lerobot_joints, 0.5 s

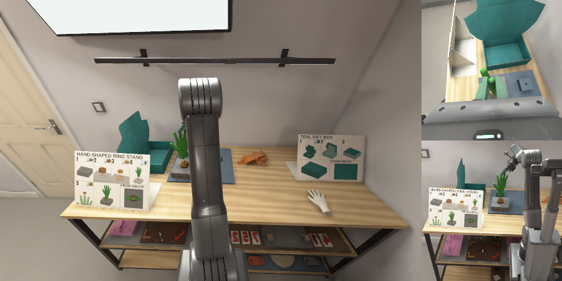R joints -10 35 58 40 77 100, 638 195 333, 6 64 -76, 100 -10 0, 15. Torso joints 509. Base. Camera -78 3 722, 84 2 -54, 2 -100 0
{"j1.pos": -10.4, "j2.pos": 35.3, "j3.pos": 58.2, "j4.pos": 39.6, "j5.pos": 77.0, "j6.pos": 99.9, "grip.pos": 14, "t1.pos": 508.8, "forward.pos": 0.0, "left.pos": 0.0, "turn_left.pos": 0.0}

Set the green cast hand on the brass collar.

{"j1.pos": -10.0, "j2.pos": 35.4, "j3.pos": 59.2, "j4.pos": 39.7, "j5.pos": 76.2, "j6.pos": 99.3, "grip.pos": 0, "t1.pos": 509.0, "forward.pos": 0.0, "left.pos": 0.0, "turn_left.pos": 0.0}
